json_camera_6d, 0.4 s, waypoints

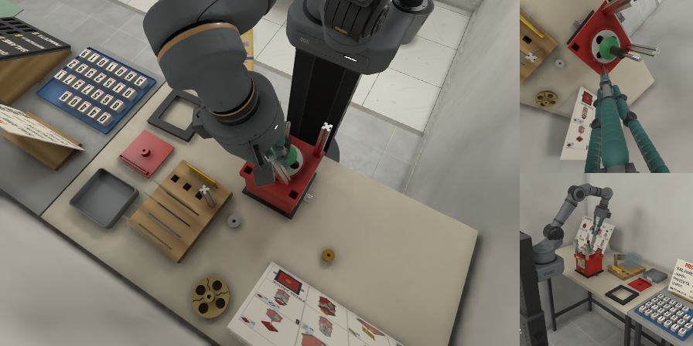R 26 -23 523, 28 32 90, 49 -86 15, 20. Base. Camera 754, -1 -41 -91
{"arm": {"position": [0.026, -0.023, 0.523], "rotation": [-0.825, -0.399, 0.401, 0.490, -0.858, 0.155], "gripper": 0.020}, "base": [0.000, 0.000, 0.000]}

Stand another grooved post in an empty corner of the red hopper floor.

{"arm": {"position": [0.044, 0.003, 0.527], "rotation": [-0.817, -0.381, 0.432, 0.475, -0.870, 0.132], "gripper": 0.000}, "base": [0.000, 0.000, 0.000]}
